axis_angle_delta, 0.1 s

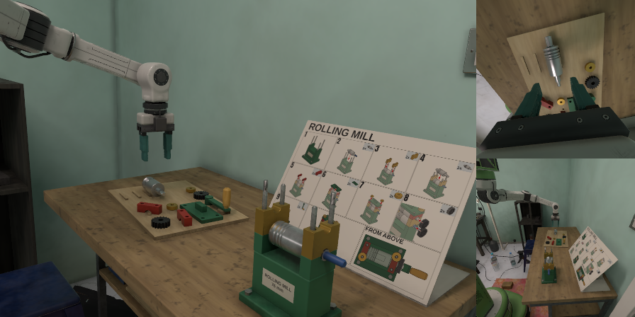R 767 -391 133, 0 -1 -100, 19 -98 1, 57. Base. Camera -355 -210 393, 91 -35 -23, -35 -93 4

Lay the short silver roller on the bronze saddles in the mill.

position: 2.4 0.4 -3.7; rotation: 0.37 -0.12 0.92 1.9
base: 0.0 0.0 0.0
